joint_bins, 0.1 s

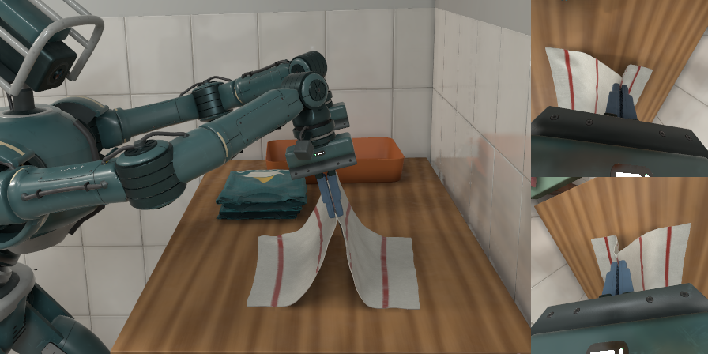R joints 101 21 -81 65 -95 96 -47, 605 -128 174, 23 0 -97, -97 -1 -23, 2. L joints 99 28 -78 68 83 -98 -51, 604 187 171, 22 0 -97, 97 0 22, 2. Torso joints 255. Base. Camera 588 -1308 564, -8 96 -27, 100 7 -3

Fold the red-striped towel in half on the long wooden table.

131 124 127 122 125 126 125 0 132 125 128 121 125 128 123 0 128 128 128 128
